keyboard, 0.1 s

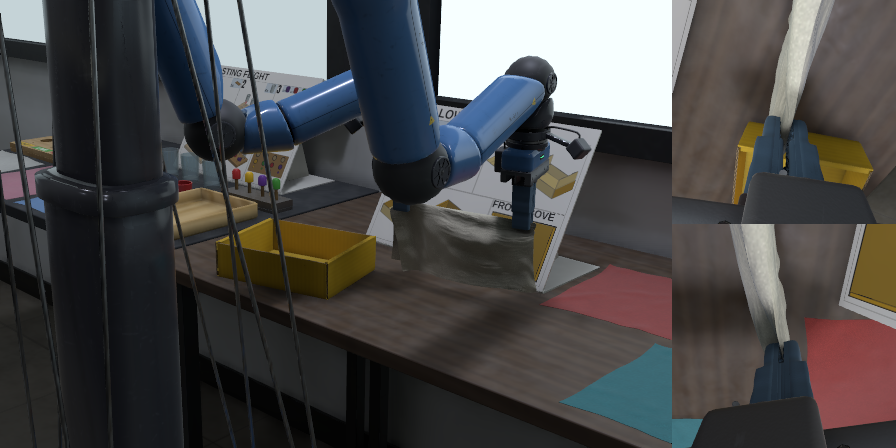R 300 403 1362, 2 100 4, 49 -5 87, 2. L 118 402 1464, 3 100 4, -49 5 -87, 8. Base. Camera 553, 0 29 96, 100 -1 0

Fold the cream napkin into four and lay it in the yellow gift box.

R> x2 L> r1 x4
